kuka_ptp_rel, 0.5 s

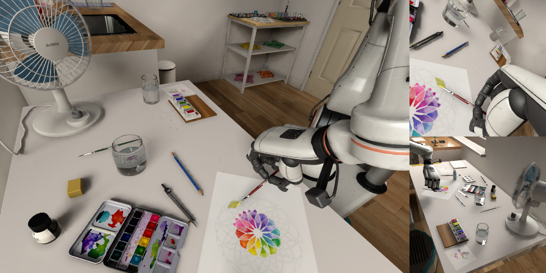R joints -31 -10 126 -65 109 80, 361 50 40, -21 -4 -98, 18 -98 1, 0, tips 24 56 155, 27 77 156, 9 64 89, -15 61 80, -31 58 73. Torso joints 241. Base. Camera 686 247 436, -41 -66 -63, -87 48 7

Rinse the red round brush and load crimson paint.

PTP_REL {A1 -0.31, A2 -0.82, A3 0.00, A4 -0.46, A5 1.20, A6 -0.77}
